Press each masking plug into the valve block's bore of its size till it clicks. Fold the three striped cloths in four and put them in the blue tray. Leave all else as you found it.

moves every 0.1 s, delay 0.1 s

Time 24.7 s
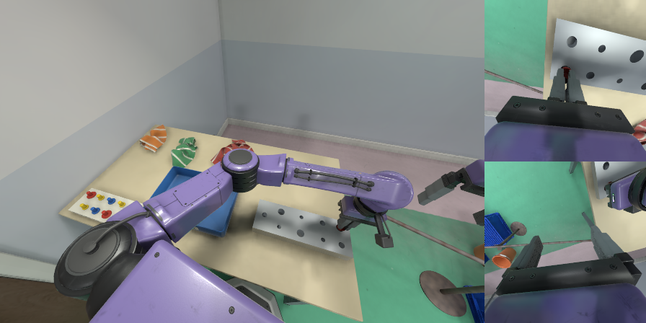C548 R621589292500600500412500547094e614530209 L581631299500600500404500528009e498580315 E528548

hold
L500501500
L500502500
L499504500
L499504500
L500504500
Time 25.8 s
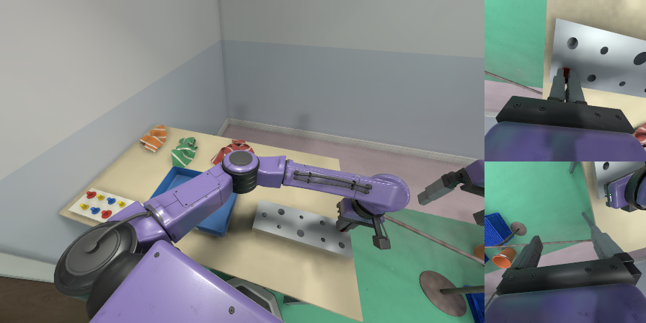C548 R621589292500600500412500547094e614530209 L581634299500600500404500528010e498581315 E528548

L500504500
L500503500
L500504500
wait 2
L500503501
hold
L500503500
L501503499500499501500
L500503499
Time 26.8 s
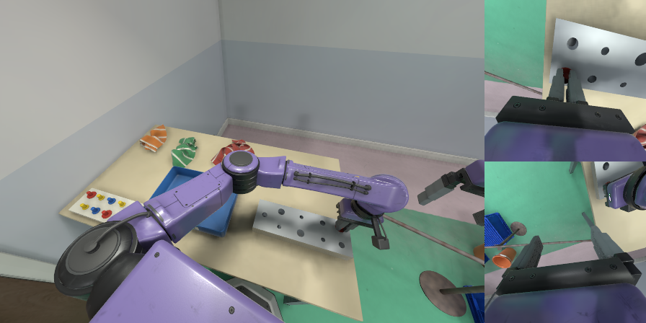C548 R621589292500600500412500547094e614530209 L581635299500600500404500528011e499581315 E528548

L499503500
L498503500
hold
L499503501
L499503502
hold
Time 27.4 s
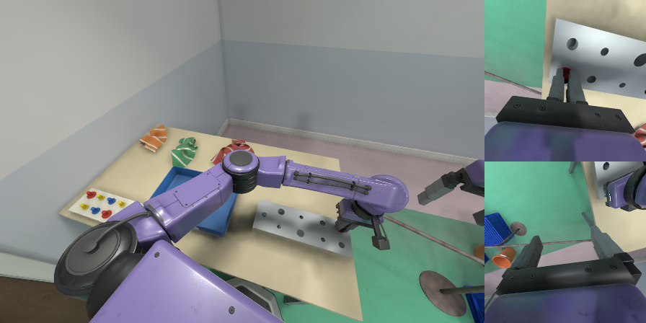C548 R621589292500600500412500547094e614530209 L581635299500600500404500527011e499581315 E528548

L500503503500500500500
L501503503
L502503502
hold
L502503502
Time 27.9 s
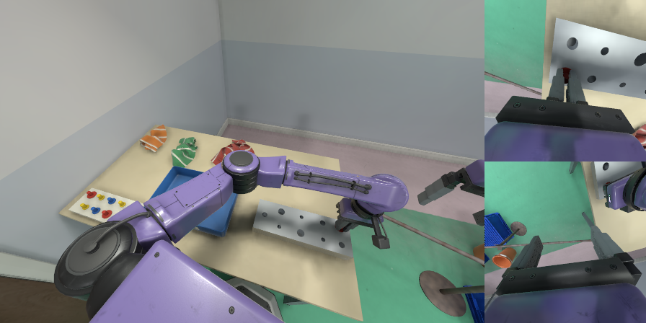C548 R621589292500600500412500547094e614530209 L581635299500600500404500527011e499581315 E528548

L503504501
L503503500
hold
L502503500
L502503499
L501503498
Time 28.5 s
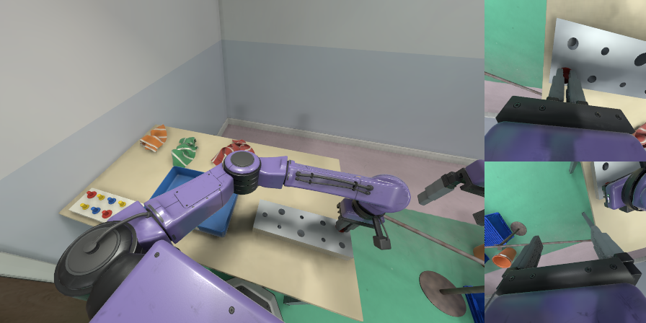C548 R621589292500600500412500547094e614530209 L582635299499600500404499527011e500581314 E528548

hold
L500503498
L499503498
L499503497
L498503498
